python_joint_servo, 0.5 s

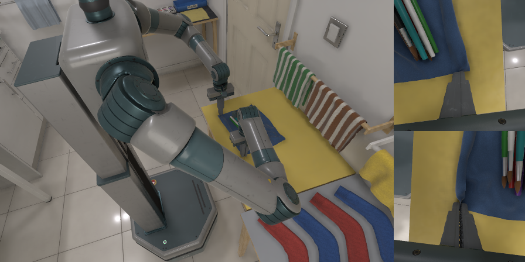R joints 43 29 -83 111 46 -89 -10, 429 -92 773, 0 0 -100, 100 -1 0, 3. L joints 53 43 -94 116 52 -77 -13, 427 197 777, 0 0 -100, -100 2 0, 0. Torso joints 825. Base. Camera 132 -585 1641, 12 63 -77, 95 -30 -9
right.servo_j([0.758, 0.510, -1.442, 1.943, 0.808, -1.549, -0.174])
right.gripper.move(0.003)
left.servo_j([0.920, 0.750, -1.645, 2.018, 0.903, -1.336, -0.219])
left.gripper.move(0.000)
torso.move(0.825)
base.move(0.000, 0.000, 0.000)

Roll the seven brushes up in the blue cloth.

right.servo_j([0.756, 0.510, -1.444, 1.936, 0.807, -1.546, -0.177])
right.gripper.move(0.005)
left.servo_j([0.929, 0.747, -1.641, 2.048, 0.904, -1.365, -0.196])
left.gripper.move(0.034)
